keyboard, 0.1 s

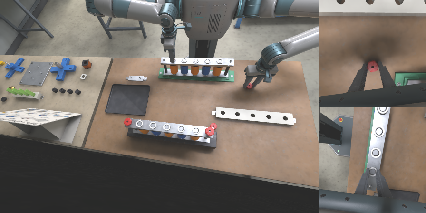R -36 684 583, 0 100 0, -16 0 -99, 22. L 389 823 447, 0 100 1, -100 0 1, 36. Base. Camera 844, -15 91 39, 99 16 0

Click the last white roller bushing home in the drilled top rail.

L> x10
